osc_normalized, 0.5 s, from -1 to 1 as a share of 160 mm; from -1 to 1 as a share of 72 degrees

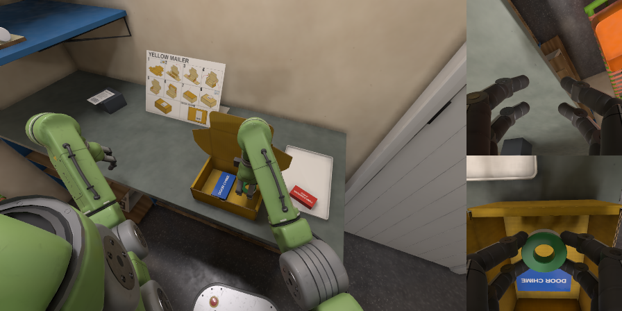R 458 52 881, 3 0 -100, -99 13 -3, 35, tips 19 -25 146, 18 26 146, -18 25 146, -18 -26 146. L 385 564 922, 23 27 -94, -76 64 0, 36, tips 18 26 146, 18 -26 146, -18 -26 146, -18 26 147. Base. Head 14 50. Camera 107 21 1461, 62 15 -77, 24 -97 0

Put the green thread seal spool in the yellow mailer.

[-0.002, -0.004, -0.332, -0.002, 0.023, 0.000, 0.68, 0.000, 0.000, 0.000, 0.000, 0.000, 0.000, 0.000, 0.000, 0.006, 0.000, 0.000, 0.007, -0.001, -0.001, 0.001, 0.000, 0.000, 0.000, 0.43, 0.000, 0.000, 0.000, 0.000, 0.000, 0.000, 0.000, 0.000, 0.000, 0.000, 0.000, 0.000, 0.000, 0.000, 0.000, 0.000, 0.000]
